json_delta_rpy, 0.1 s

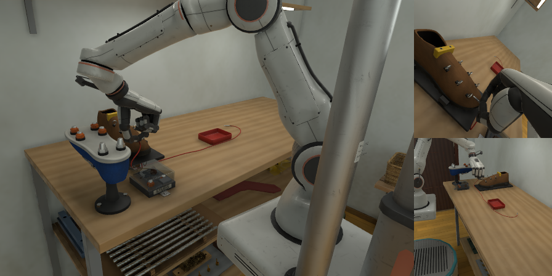R 561 224 78, -3 -1 -100, 32 -95 0, 0, tips 25 57 154, 26 75 157, 10 64 92, -14 60 81, -31 59 74. Base. Camera -251 546 445, 75 -55 -37, -58 -82 4

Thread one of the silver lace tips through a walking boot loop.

{"arm": {"position": {"x": 0.6, "y": 0.7, "z": -1.4}}}
